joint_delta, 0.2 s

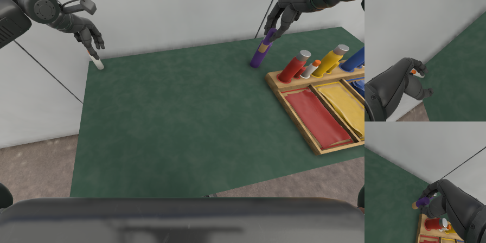R joints 101 60 -78 103 69 -74 42, 560 -289 1052, 11 0 -99, 99 4 11, 16, tips 15 30 124, 24 62 125, 6 61 125, -10 43 56, -22 42 51. L joints 99 58 -86 96 68 -71 46, 575 314 983, -1 -1 -100, -100 -9 1, 45, tips 15 -17 124, 24 -77 125, 6 -77 125, -10 -40 66, -22 -39 59. Torso joints 246. Base. Head 0 57. Camera 102 0 1315, 47 0 -88, 0 -100 0

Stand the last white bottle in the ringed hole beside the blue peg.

R499500500500500501500485t501516495i499493497m500492496r500500500l500500500 L489485497421500531457501t500500500i500500500m500500500r500500500l500500500
